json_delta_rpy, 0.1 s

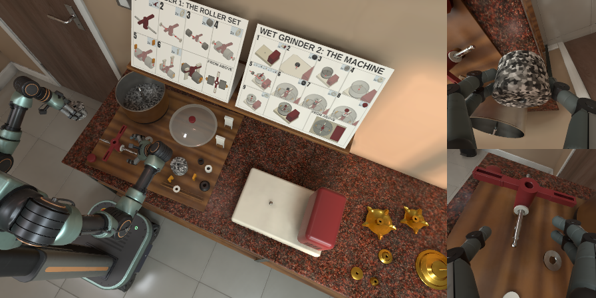R 447 -109 88, -2 78 -62, 94 22 25, 89, tips 0 -54 146, 12 52 146, -12 52 146. L 493 201 148, 23 -27 -94, 46 88 -14, 68, tips 0 44 145, 12 -40 142, -12 -42 143. Base. Camera 165 -695 1300, 35 16 -92, 41 -91 0

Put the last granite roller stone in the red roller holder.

{"right": {"position": {"x": -0.9, "y": -13.4, "z": 1.8}, "rotation": {"roll": -4.6, "pitch": -3.9, "yaw": 2.4}, "grip": 0.71, "index": {"index_x": 0.0, "index_y": 0.9, "index_z": -0.4}}, "left": {"position": {"x": -4.7, "y": 4.3, "z": -5.6}, "rotation": {"roll": 0.2, "pitch": 2.9, "yaw": 5.5}, "grip": 0.42}}
